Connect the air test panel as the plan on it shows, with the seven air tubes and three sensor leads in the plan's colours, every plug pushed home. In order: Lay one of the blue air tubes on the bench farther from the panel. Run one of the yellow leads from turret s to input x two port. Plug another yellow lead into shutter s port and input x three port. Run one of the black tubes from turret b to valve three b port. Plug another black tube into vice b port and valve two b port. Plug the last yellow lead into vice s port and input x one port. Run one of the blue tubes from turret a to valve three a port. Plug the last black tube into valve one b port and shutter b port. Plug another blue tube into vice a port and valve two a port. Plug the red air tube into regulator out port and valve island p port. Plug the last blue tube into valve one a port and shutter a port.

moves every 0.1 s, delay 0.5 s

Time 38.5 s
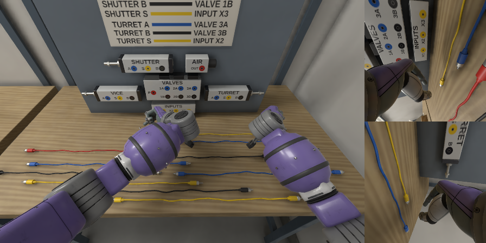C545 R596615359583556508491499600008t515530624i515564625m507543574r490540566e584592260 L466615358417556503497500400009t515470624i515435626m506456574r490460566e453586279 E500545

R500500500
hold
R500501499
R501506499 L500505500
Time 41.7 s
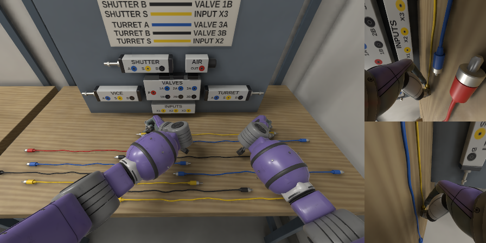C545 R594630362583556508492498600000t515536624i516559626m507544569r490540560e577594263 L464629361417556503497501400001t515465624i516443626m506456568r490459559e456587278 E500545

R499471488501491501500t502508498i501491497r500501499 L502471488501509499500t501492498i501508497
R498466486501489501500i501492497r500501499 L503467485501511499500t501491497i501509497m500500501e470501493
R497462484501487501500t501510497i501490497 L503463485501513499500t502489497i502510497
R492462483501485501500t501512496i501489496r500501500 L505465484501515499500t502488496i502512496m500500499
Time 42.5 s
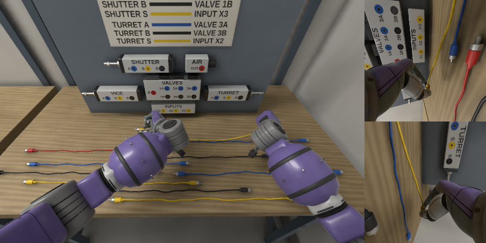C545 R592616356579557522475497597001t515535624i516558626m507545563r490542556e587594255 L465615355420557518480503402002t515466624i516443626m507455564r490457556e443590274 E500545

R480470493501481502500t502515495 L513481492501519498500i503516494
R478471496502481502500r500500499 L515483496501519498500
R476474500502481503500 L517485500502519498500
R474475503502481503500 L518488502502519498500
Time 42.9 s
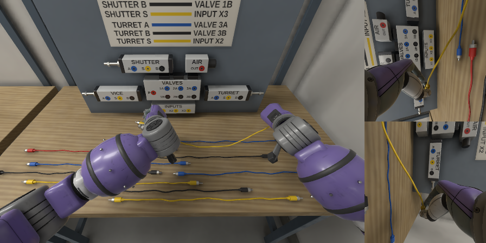C545 R587601351570558542452494587001t515536624i516558626m507545563r490543556e601588247 L469602350429559539456506411001t515465624i516443626m507455563r490457556e431589271 E500545

R472477505502481502500 L519491504502519498500
R472480508502481502500 L519494507502519498500
R474485511502481503500 L519498510501519497500e488487504
R476492515501481503500 L518504514501519497500
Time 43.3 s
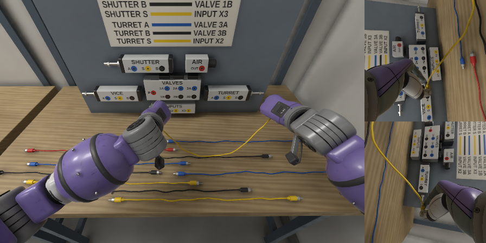C545 R577588348554558561430490571001t515536624i516558626m507545563r490543556e610579244 L476594348444559558433509427001t515466624i517443626m507455562r490457556e423586269 E500545

R479499518501481502500 L515510517502519498500
R482507522502481502500 L514516521502520498500
R484514525502481503500 L512523524501520498500
R488523526502482503500 L509531525501518497500
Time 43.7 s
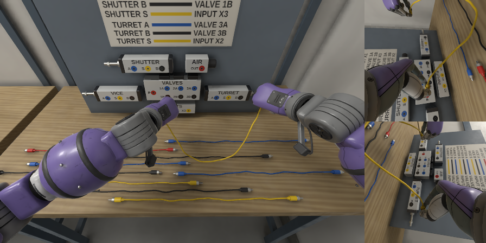C545 R565579351533558574414487549001t515536624i516558626m507545563r490543555e614571247 L485591350464558573415513448001t515466624i517443626m507455562r490457556e418582270 E500545

R493531525502484502500 L506538523502516497500
R496536519502488501500 L503541519501513498500
R498536514501492501500 L500539514501509499500
R500531514501495501500t503511497i501489497 L499532514500505499500
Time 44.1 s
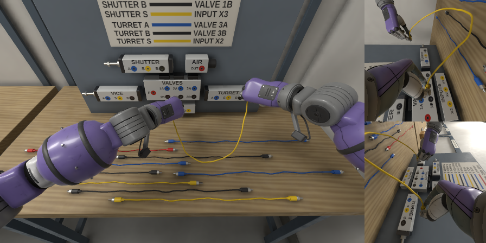C545 R555580359510557582404483523001t515536624i516558626m507545563r490543555e615566254 L493595358488557581405516474001t515466624i517443626m507455562r490457556e414577272 E500545

R500524516t502507498i500493498 L499524516500503500500t503486495i502513495
R500514516500499500500t502508498m500500501r500500501 L499513516t503488496i501512496
R500508514 L499508514t502492498i500507498
R500502508t501508498r500499502 L500503508m500500501
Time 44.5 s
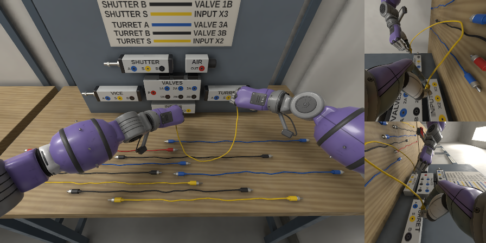C545 R551593368491555583402481503001t515536624i516558626m507545563r490543555e609568261 L496610367507556583402519495001t515466624i517443626m507455562r490457556e415572276 E500545

Rm500500501 Li501508497r500500501
R500500500 Lm500500502
hold
hold
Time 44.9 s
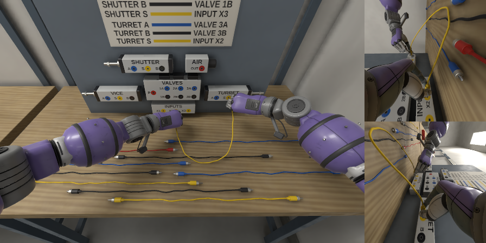C545 R551602374487555583402479499001t515535625i516559626m507545563r490543556e601575266 L495619373510555583402520499001t516466624i516443626m507455562r490457556e420569282 E500545

hold
R500500501501499500500 L499500503500501500500
R501501502501498500500 L498500505500502500500
R501501504500498500500 L499499507
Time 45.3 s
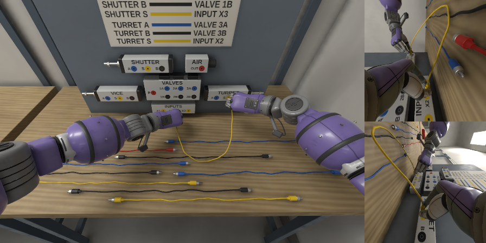C545 R551602376488555583402480499001t515535625i516559626m507545564r490542557e599575268 L496620375510555583402520499002t516466625i516442626m507455564r490457557e422568284 E500545

R500500505 L500500505
R500500504 L500500504
R500500503 L500500503
R500500503 L500499503
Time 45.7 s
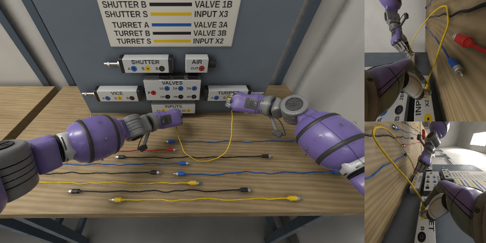C545 R551602376487554583402480498001t515535625i516559626m507545564r490542557e599576268 L495620376511555583402519500002t516466625i516442626m507455564r490457557e422567284 E500545

R500500503
L500500502t499491497i501509497
Lt499489497i502510497
Lt499488496i502512496m500500499
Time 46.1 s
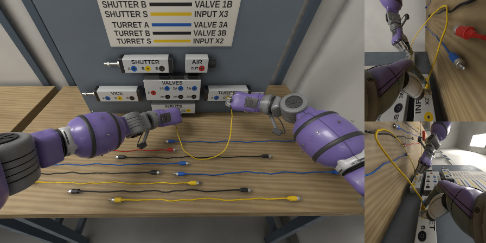C545 R551603378486554583402480496001t515535625i516559626m507545564r490542557e597576269 L495620377511555582402520500002t516466625i516442626m507455564r490457557e424565287 E500545

Lt499487496i502514496r500500499
Rt501510497i502491497 Lt500483494i503518493
R501500502t501514495i502486495 L499501503t501474489i505528487
R501500504t501515495i502485495m500500499r500501499 L498501504t501470486i506531484
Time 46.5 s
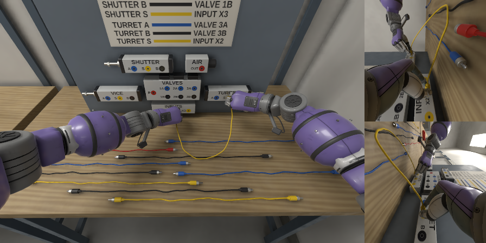C545 R551603379486554583402480496001t515535625i516559626m507545564r490542557e596576270 L495619378512555582402520501002t517465624i516442626m507455564r490457557e425564287 E500545

R501500505t501517494i502484494 L498500505i506531484
R501501505t502519492i504481492 L498500506m500500499
R501501506t502522491i504478490 L498501508
R500501506t502525490i504475489r500500499 L498501509501500500500
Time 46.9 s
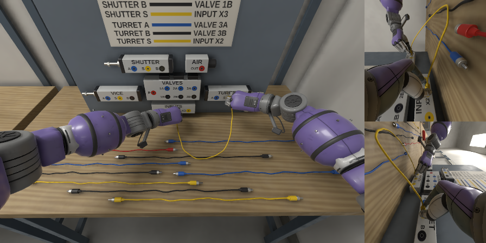C545 R551602379486554583402480496001t515535625i516558626m507545564r490542557e596576270 L495619378512555582402520501001t517465624i516443626m507455564r490457556e425564287 E500545

R500501506t503527488i502473487 L498501510
R500501507t504530486i502470485 L497501511
R501501507t505530486m500501499 L496501512
R501501508 L495501512t500473487i507533483
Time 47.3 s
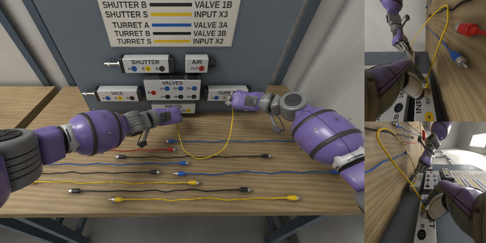C545 R551602380486554583402480496000t515536624i518558626m507545563r490543556e595576272 L495620379512556582402520501000t517464624i516443626m507455563r490457556e425564288 E500545

R501501509 L494502513
R501501510 L494502513
R501501511 L495503512
R501500511 L498502509t493477490
